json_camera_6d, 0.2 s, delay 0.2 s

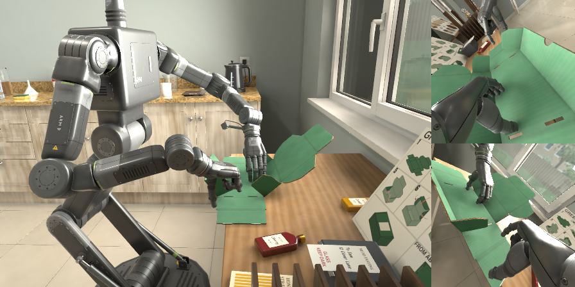R 39 150 866, 25 89 39, 84 -39 37, 52, tips 15 -4 124, 21 87 126, 5 40 64, -10 37 58, -27 36 54. L 131 113 1119, 4 96 29, -2 -29 96, 75, tips 18 -1 125, 21 -91 125, 5 -90 124, -12 -93 122, -28 -94 107. Base. Camera 1216, -3 -96 -29
{"right": {"position": [0.039, 0.150, 0.866], "rotation": [-0.479, -0.234, 0.846, 0.842, -0.395, 0.368], "gripper": 0.052, "thumb": [0.015, -0.004, 0.124], "index": [0.021, 0.087, 0.126], "middle": [0.005, 0.040, 0.064], "ring": [-0.010, 0.037, 0.058], "little": [-0.027, 0.036, 0.054]}, "left": {"position": [0.131, 0.113, 1.119], "rotation": [-0.999, 0.044, -0.010, -0.023, -0.289, 0.957], "gripper": 0.075, "thumb": [0.018, -0.001, 0.125], "index": [0.021, -0.091, 0.125], "middle": [0.005, -0.090, 0.124], "ring": [-0.012, -0.093, 0.122], "little": [-0.028, -0.094, 0.107]}, "base": [0.000, 0.000, 0.000]}

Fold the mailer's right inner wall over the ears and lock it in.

{"right": {"position": [-0.006, 0.171, 0.862], "rotation": [-0.291, -0.256, 0.922, 0.830, -0.548, 0.110], "gripper": 0.052, "thumb": [0.015, -0.004, 0.124], "index": [0.021, 0.086, 0.126], "middle": [0.005, 0.040, 0.064], "ring": [-0.010, 0.037, 0.058], "little": [-0.027, 0.036, 0.054]}, "left": {"position": [0.129, 0.122, 1.126], "rotation": [-0.999, 0.038, -0.010, -0.021, -0.299, 0.954], "gripper": 0.074, "thumb": [0.015, -0.003, 0.125], "index": [0.021, -0.091, 0.126], "middle": [0.004, -0.091, 0.126], "ring": [-0.012, -0.092, 0.122], "little": [-0.028, -0.094, 0.108]}, "base": [0.000, 0.000, 0.000]}
